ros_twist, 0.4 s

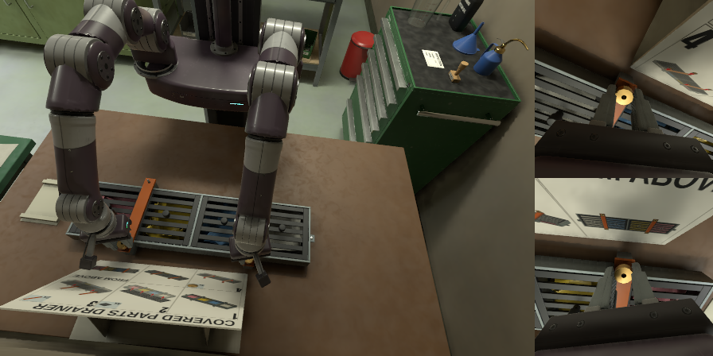R 563 -184 74, 1 0 -100, 28 -96 1, 27. L 567 160 74, -1 0 -100, 26 -97 0, 27. Base. Camera 770 166 812, -53 3 -85, -8 99 8

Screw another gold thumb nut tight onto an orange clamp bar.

right_twist: {linear: {x: -0.001, y: -0.001, z: 0.000}, angular: {x: 0.00, y: 0.01, z: -0.01}}
right_gripper: {position: 0.042}
left_twist: {linear: {x: 0.002, y: -0.001, z: 0.000}, angular: {x: 0.00, y: 0.02, z: 0.00}}
left_gripper: {position: 0.042}
cmd_vel: {linear: {x: 0.000, y: 0.000}, angular: {z: 0.000}}
